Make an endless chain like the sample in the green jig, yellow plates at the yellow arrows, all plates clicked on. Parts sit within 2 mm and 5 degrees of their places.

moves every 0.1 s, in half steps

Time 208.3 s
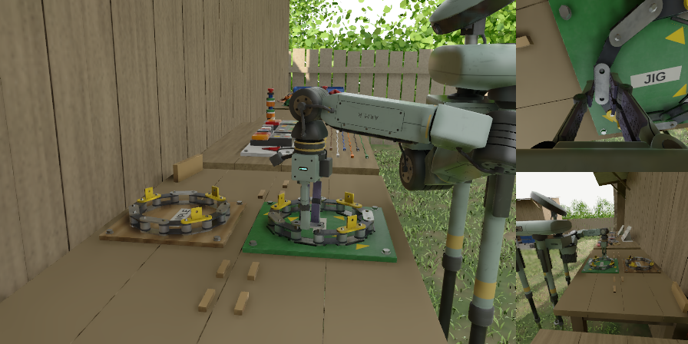C514 R529584482500600500537500593023e610535443

R500512500
R500508500
R500508500
R500510500
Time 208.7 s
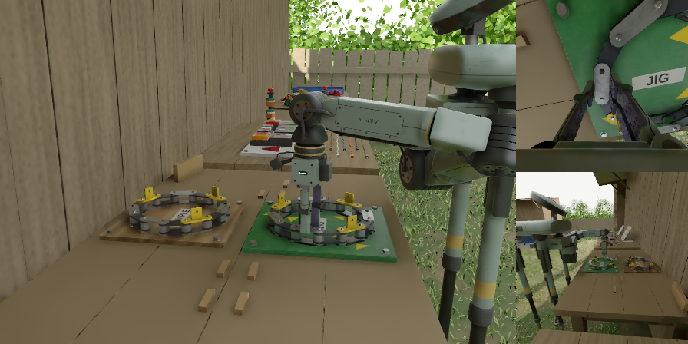C514 R529586483500600500537500593023e610536443

R500516500
R500522500
R500526500
hold
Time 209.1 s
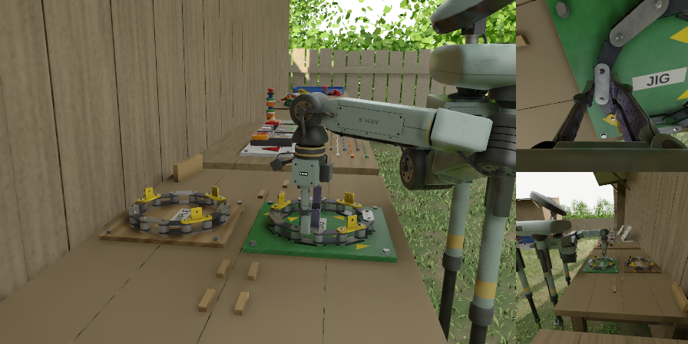C514 R529586483500600500537500593023e610536443

hold
R500512500
R500504500500500498511
R500502500
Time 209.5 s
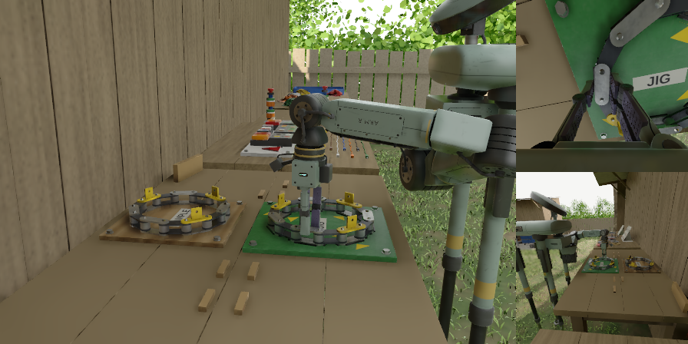C514 R529587483500600500537500593028e610536443

R500498500
hold
hold
hold
R500482500
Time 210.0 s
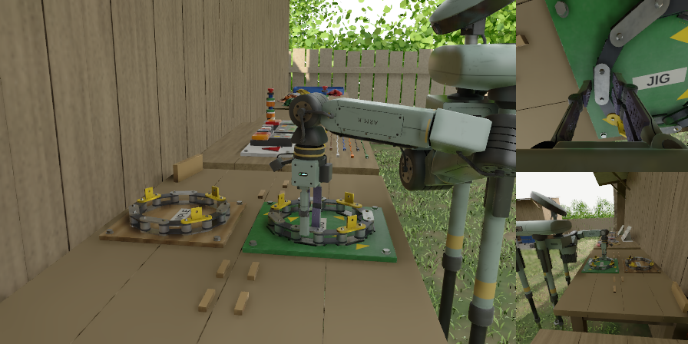C514 R529586482500600500537500593034e610536443

R500464500500500500540
R500444500500500500540
R500426500500500500540
R502414502500500500540e488486505
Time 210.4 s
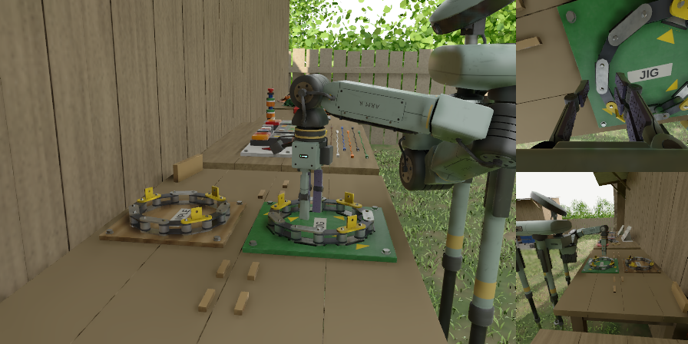C514 R529575482500600500537500593047e610531445

R506412504500500500533e480500501
R514420509e482498501
R523428513e486498501
R531458518
